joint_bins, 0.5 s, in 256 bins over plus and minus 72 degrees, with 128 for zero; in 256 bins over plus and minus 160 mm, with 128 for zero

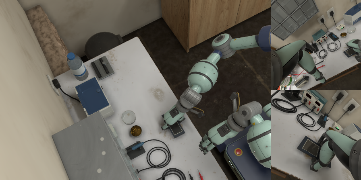R joints 32 41 -37 101 29 -71 37, 589 -266 3, 0 0 -100, 100 -1 0, 34, tips 15 13 111, 15 81 112, 6 43 73, -10 40 65. L joints 93 11 -78 103 57 -101 85, 519 -60 263, 0 0 -100, -100 0 0, 96, tips 15 12 123, 21 -106 124, 4 -106 125, -13 -107 122. Torso joints 307. Camera 816 204 1516, -9 -43 -90, -88 45 -13

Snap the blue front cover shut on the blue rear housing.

129 128 128 129 129 126 128 48 129 130 126 129 126 127 128 128 125 128 128 125 128 128 128 128 128 128 128 255 128 128 128 128 128 128 128 128 128 128 128 128 128
